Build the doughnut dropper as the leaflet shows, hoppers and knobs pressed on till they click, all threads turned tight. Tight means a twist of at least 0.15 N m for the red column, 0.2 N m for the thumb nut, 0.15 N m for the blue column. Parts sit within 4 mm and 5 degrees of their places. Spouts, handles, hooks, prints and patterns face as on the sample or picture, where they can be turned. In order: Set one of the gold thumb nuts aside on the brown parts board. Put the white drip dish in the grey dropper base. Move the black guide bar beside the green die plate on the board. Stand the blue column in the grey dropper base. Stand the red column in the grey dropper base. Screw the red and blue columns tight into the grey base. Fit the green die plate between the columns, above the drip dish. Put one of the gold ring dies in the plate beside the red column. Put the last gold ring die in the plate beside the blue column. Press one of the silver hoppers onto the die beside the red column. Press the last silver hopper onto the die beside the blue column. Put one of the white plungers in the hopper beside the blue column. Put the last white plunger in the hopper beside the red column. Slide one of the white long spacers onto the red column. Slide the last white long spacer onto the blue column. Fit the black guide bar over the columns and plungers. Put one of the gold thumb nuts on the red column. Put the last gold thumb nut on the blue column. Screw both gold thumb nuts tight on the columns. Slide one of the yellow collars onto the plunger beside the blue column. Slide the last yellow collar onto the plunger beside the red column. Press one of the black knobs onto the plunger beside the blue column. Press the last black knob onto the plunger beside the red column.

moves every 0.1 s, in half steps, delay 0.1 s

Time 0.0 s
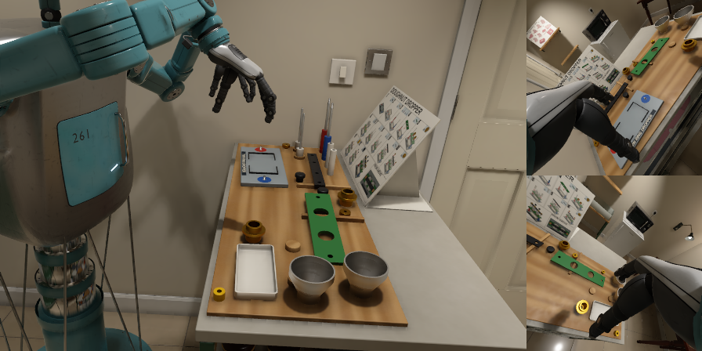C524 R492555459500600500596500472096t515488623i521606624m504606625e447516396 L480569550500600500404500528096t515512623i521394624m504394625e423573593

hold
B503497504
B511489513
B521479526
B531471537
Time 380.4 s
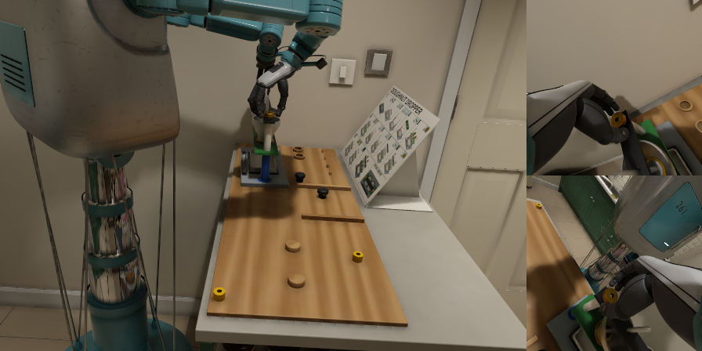C524 R508573524500600500407500463038t516521624i521574625m504575625e528503470 L505573587500600500521500402038t515479624i521426625m504425625e438512555

Rt499500500i500499500m500500501 Lt500499500i500501500m499500500
Rt500506499i500496499m500498500 Lt501494499i500504499m500502499
Rt500497500i500501500m500499500 Lt500503500i500499500m500501500
Rt500501501i500498501m500497500 Lt500499500i500501500m500502500
R500500500t500498501i500497501m500495500 Lt500502501i500502501m500504501
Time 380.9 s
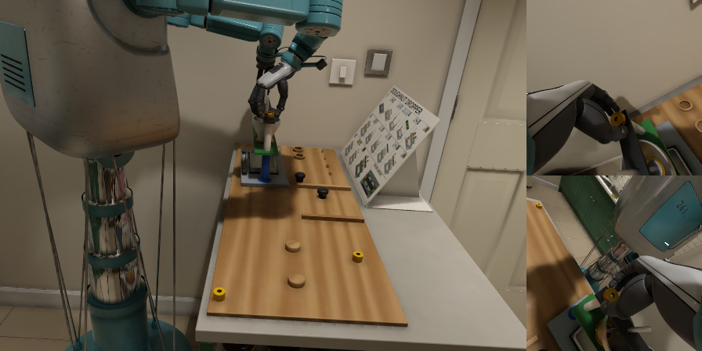C524 R508573524500600500407500463033t515524624i521571625m504572625e528503470 L505573587500600500521500402033t515476624i521429625m504428625e438512555

Rt500499500m500495500 Lt500502501m500504501
Ri500494500m500495500 Lt500502500i500504500m500505500
Ri500494500m500495500 Lt500501500i500505500m500506500
Rt500499500i500494500m500495500 Li500505500m500506500
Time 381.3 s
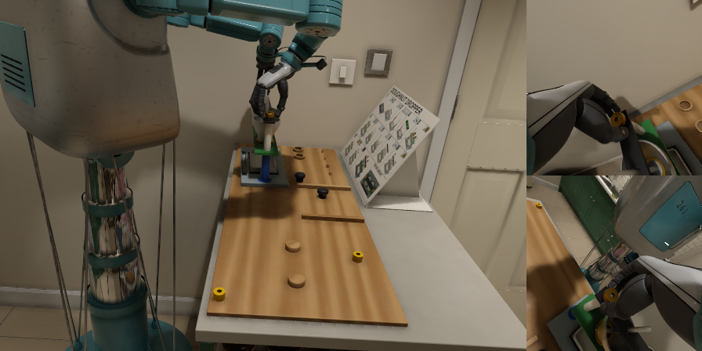C524 R508573524500600500407500463028t515523624i521566626m504567625e528503470 L505573587500600500521500402030t515478624i521432625m504432626e438512555

Rm500495500 Li500505500m500505500
Ri500499499m500495500 Li501500500m500506500
Rt500503500i500496499m500499500 Lt500497499i500502499m500501499
Rt501508499i500493498m500498499 Lt501492499i500505499m500502499
Rt501513497i500489497m500497498 Lt501487497i499509497m500504497
Rt501515496i499488496m500495497 Lt501487498
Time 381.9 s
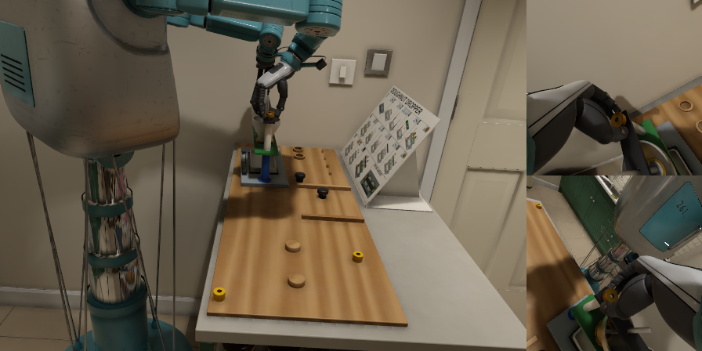C524 R508573524500600500407500463023t515525624i521562626m504563626e528503470 L505573587500600500521500402023t515475624i521436625m504437625e438512555

R502500500500504500500 L500500500500504500500t500491498i500507498
R502500500500520500500t501514497i499487496m500493498 L502500500500520500500t500490498i500507498
R500498502500540500500 L502500500500536500500t500492498
R500498502500550500500 L500500500500544500500m501504499
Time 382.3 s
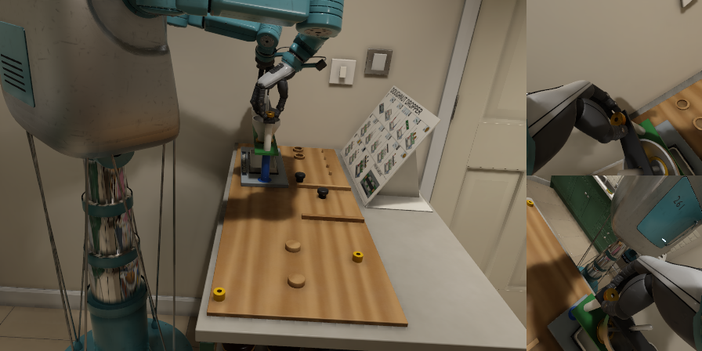C524 R508573524500600500404500472021t515526624i521562626m504563625e528504469 L505573587500600500511500401022t515474624i521436625m504437625e436513560

R502500502500550500500e508494457 L500500500500544500500
R502500500500564500500 L500500498498562502500
R502500500500590500500 L502500498498590502500
R502500502500608500500e503488406 L502500498498610500500
